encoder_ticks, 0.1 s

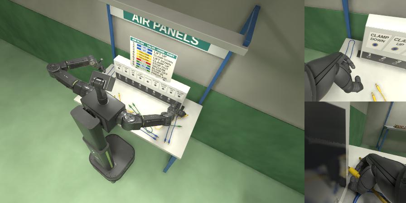R joints 71 39 -113 56 33 -49 156, 661 -424 799, 56 6 -83, 11 -99 0, 7, tips 15 25 91, 15 52 92, 5 36 63, -8 34 56, -18 33 50. L joints 56 104 -57 126 90 -57 87, 405 372 1052, 10 -61 -78, -64 -64 42, 14, tips 14 -21 90, 14 -58 92, 5 -37 62, -8 -34 55, -18 -33 50. Torso joints 743. Base. Camera -328 -570 2212, 52 27 -81, 58 -81 10
2859,2493,760,2687,2427,1488,3826,7,15,25,91,15,52,92,5,36,63,-8,34,56,-18,33,50,2690,3235,1399,3482,3072,1394,3036,14,14,-21,90,14,-58,92,5,-37,62,-8,-34,55,-18,-33,50,743,0,0,2048

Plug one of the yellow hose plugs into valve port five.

2859,2494,760,2689,2426,1488,3827,0,17,42,81,18,35,81,5,36,60,-8,34,53,-18,33,48,2690,3235,1399,3482,3072,1394,3035,14,14,-20,90,14,-58,92,5,-37,61,-8,-34,56,-17,-33,50,743,0,0,2048
